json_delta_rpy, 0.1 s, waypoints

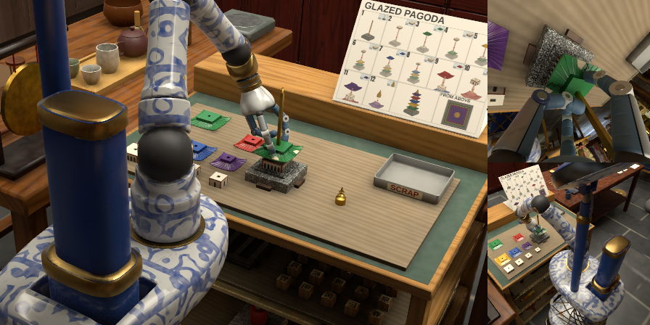R 509 -8 906, 0 -46 -89, 1 -89 46, 42, tips 0 16 116, 33 15 149, -33 15 149. Base. Camera -944 -722 1777, 76 42 -50, 50 -87 4

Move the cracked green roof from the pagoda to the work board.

{"arm": {"position": {"x": 0.6, "y": 1.1, "z": 131.2}, "rotation": {"roll": 0.0, "pitch": 0.0, "yaw": -0.1}, "grip": 0.19, "thumb": {"thumb_x": 0.0, "thumb_y": -0.3, "thumb_z": 0.7}, "index": {"index_x": -10.1, "index_y": -1.6, "index_z": -2.3}, "middle": {"middle_x": 11.0, "middle_y": -1.7, "middle_z": -2.1}}, "base": {"forward": 0.2, "left": 0.0, "turn_left": 0.0}}
